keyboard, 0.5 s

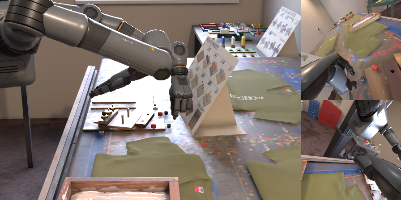R -85 467 1326, -3 100 3, -79 -5 62, 28, tips 58 103 74, 33 143 96, 6 153 101, -22 145 97. L 88 607 1666, -11 99 -1, -29 -2 96, 8, tips 17 -28 123, 25 -61 124, 6 -44 75, -13 -40 66. Base. Camera 657, 0 32 95, 100 0 0

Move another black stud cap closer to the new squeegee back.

L> d1 f1 s1 z3 thumb -1 10 3 index 1 -13 4 middle 0 1 2 ring 0 1 2
